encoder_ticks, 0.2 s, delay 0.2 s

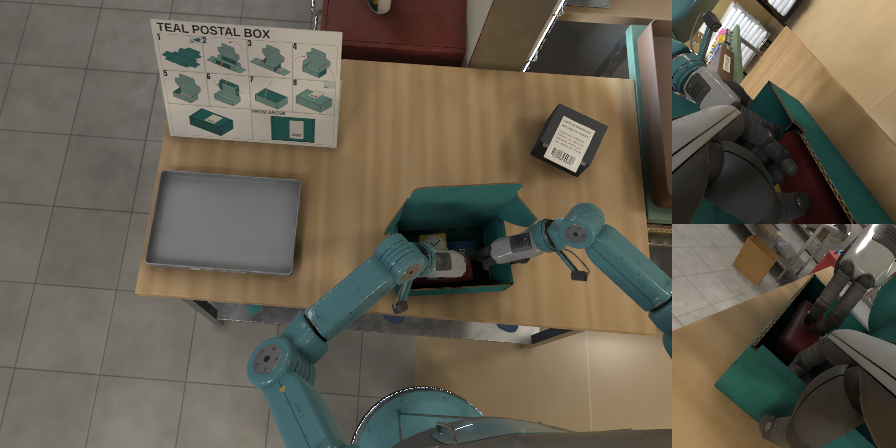R joints 47 31 -52 86 79 -70 -53, 459 -111 28, 0 0 -100, 3 100 0, 22, tips 16 30 123, 21 66 125, 4 67 125. L joints 49 26 -58 98 65 -65 -38, 446 25 60, 16 -1 -99, -1 100 -1, 20, tips 15 -29 124, 20 -62 124, 4 -67 125. Torso joints 363. Base. Camera 183 267 1249, 31 -3 -95, -8 -100 0
2580,2404,1456,3030,2945,1253,1445,22,16,30,123,21,66,125,4,67,125,2603,2342,1386,3160,2786,1310,1612,20,15,-29,124,20,-62,124,4,-67,125,363,0,0,2048

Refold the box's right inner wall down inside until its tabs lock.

2581,2410,1459,3035,2950,1250,1444,0,19,59,112,21,47,118,4,57,121,2598,2342,1383,3153,2785,1314,1606,24,16,-27,124,21,-66,125,4,-66,126,363,0,0,2048
